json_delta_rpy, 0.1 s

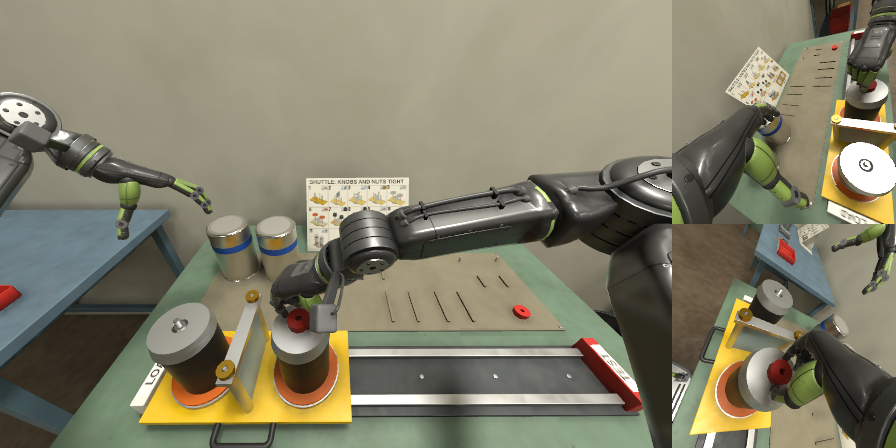R 350 70 251, 0 2 -100, 33 94 2, 28, tips 16 18 124, 14 76 125, 7 45 70, -10 42 62, -21 41 55. L 480 333 370, -19 -15 -97, -64 77 1, 96, tips 15 24 116, 21 -118 116, 4 -119 118, -13 -119 114, -28 -116 94. Base. Head 0 34. Camera 111 2 622, 82 0 -57, 0 -100 0

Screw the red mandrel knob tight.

{"right": {"grip": 0.27, "thumb": {"thumb_x": -7.9, "thumb_y": 3.0, "thumb_z": -0.2}, "index": {"index_x": 7.5, "index_y": -3.1, "index_z": -0.1}}}
